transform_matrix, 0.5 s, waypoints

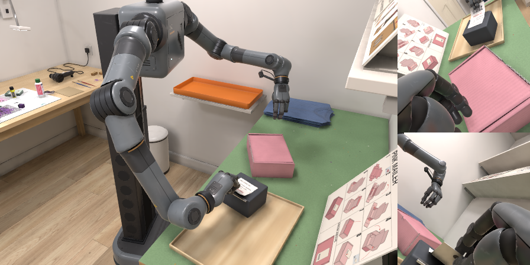R 405 -359 117, 41 65 -64, 34 54 77, 0, tips 17 40 123, 24 52 124, 6 51 124, -14 43 57. L 548 137 163, 0 0 -100, -16 99 0, 24, tips 16 -26 124, 25 -67 124, 6 -68 125, -13 -40 66. Base. Camera 460 -1123 741, -18 86 -49, 98 21 1
right matrix: -0.848 0.337 0.410 0.405 0.531 0.541 0.652 -0.359 -0.002 0.770 -0.638 0.117; gripper: 0.000; thumb: 0.017 0.040 0.123; index: 0.024 0.052 0.124; middle: 0.006 0.051 0.124; ring: -0.014 0.043 0.057
left matrix: -0.987 -0.163 0.000 0.548 -0.163 0.987 0.003 0.137 0.000 0.003 -1.000 0.163; gripper: 0.024; thumb: 0.016 -0.026 0.124; index: 0.025 -0.067 0.124; middle: 0.006 -0.068 0.125; ring: -0.013 -0.040 0.066
base: 0.000 0.000 0.000

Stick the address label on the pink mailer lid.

right matrix: -0.848 0.338 0.408 0.414 0.530 0.541 0.653 -0.331 0.000 0.770 -0.638 0.193; thumb: 0.019 0.052 0.118; index: 0.023 0.045 0.121; middle: 0.006 0.044 0.120; ring: -0.013 0.042 0.057
left matrix: -0.987 -0.163 0.000 0.547 -0.163 0.987 0.003 0.138 0.000 0.003 -1.000 0.163; gripper: 0.025
base: 0.000 0.000 -0.001
